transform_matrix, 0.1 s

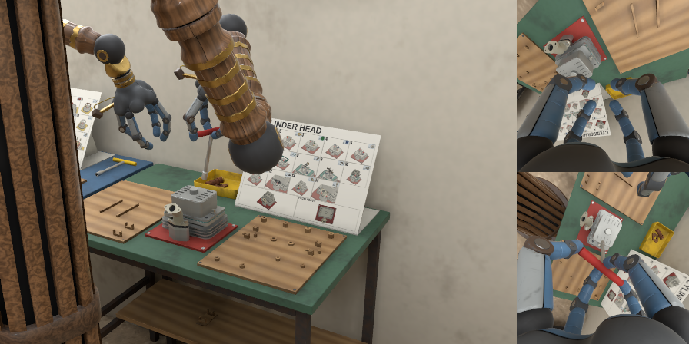R 490 169 317, -3 26 -96, 100 3 -2, 103, tips 0 -61 178, 14 0 178, 0 62 178, -13 0 178. L 423 372 263, 36 -6 -93, -55 80 -26, 46, tips 0 33 179, 33 0 179, 0 -33 179, -33 0 179. Base. Camera -441 -1088 807, 61 70 -36, 75 -66 0
right matrix: -0.026 0.999 -0.026 0.490 0.964 0.032 0.264 0.169 0.265 -0.018 -0.964 0.317; gripper: 0.103; thumb: 0.000 -0.061 0.178; index: 0.014 0.000 0.178; middle: 0.000 0.062 0.178; ring: -0.013 0.000 0.178
left matrix: -0.756 -0.548 0.357 0.423 -0.604 0.795 -0.058 0.372 -0.252 -0.259 -0.932 0.263; gripper: 0.046; thumb: 0.000 0.033 0.179; index: 0.033 0.000 0.179; middle: 0.000 -0.033 0.179; ring: -0.033 0.000 0.179
base: 0.000 0.000 0.000

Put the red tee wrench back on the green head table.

right matrix: -0.233 0.969 -0.086 0.529 0.881 0.248 0.404 0.156 0.412 0.019 -0.911 0.321; gripper: 0.088; thumb: 0.001 -0.031 0.169; index: -0.018 0.000 0.154; middle: -0.001 0.020 0.164; ring: 0.018 0.000 0.155
left matrix: -0.791 -0.427 0.437 0.446 -0.514 0.852 -0.099 0.343 -0.331 -0.303 -0.894 0.274
